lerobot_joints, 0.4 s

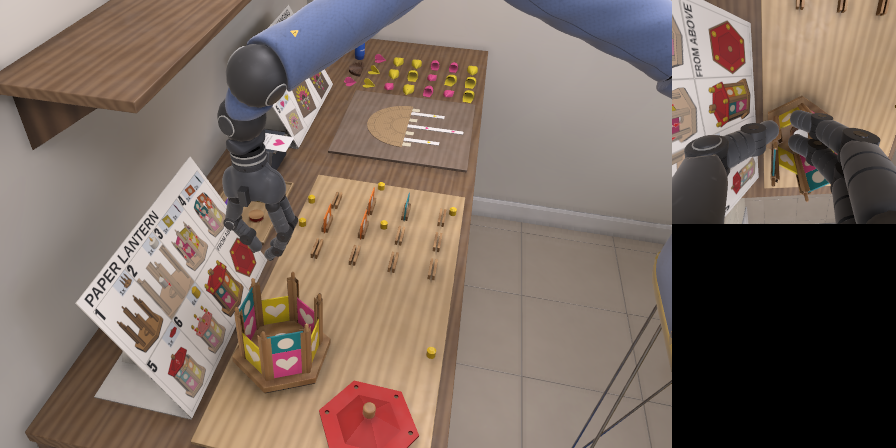R joints 112 10 -122 77 -69 31 -23, 875 1 1008, -8 1 -100, -100 2 8, 11, tips 0 -18 176, 15 16 178, -15 16 178. Torso joints 685. Base. Camera 550 764 1742, 18 -75 -64, -97 -25 1
{"j1.pos": 112.5, "j2.pos": 9.9, "j3.pos": -121.8, "j4.pos": 77.3, "j5.pos": -68.8, "j6.pos": 31.4, "j7.pos": -22.6, "grip.pos": 7, "thumb_x.pos": 0.0, "thumb_y.pos": -17.6, "thumb_z.pos": 176.0, "index_x.pos": 15.2, "index_y.pos": 16.2, "index_z.pos": 177.9, "middle_x.pos": -15.2, "middle_y.pos": 16.3, "middle_z.pos": 178.1, "t1.pos": 684.9, "forward.pos": 0.0, "left.pos": 0.0, "turn_left.pos": 0.0}

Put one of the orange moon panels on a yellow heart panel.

{"j1.pos": 112.1, "j2.pos": 19.7, "j3.pos": -124.5, "j4.pos": 84.5, "j5.pos": -66.8, "j6.pos": 27.1, "j7.pos": -25.9, "grip.pos": 7, "thumb_x.pos": 0.0, "thumb_y.pos": -17.2, "thumb_z.pos": 176.0, "index_x.pos": 15.2, "index_y.pos": 16.3, "index_z.pos": 177.8, "middle_x.pos": -15.2, "middle_y.pos": 16.1, "middle_z.pos": 178.0, "t1.pos": 684.8, "forward.pos": 0.0, "left.pos": 0.1, "turn_left.pos": 0.0}
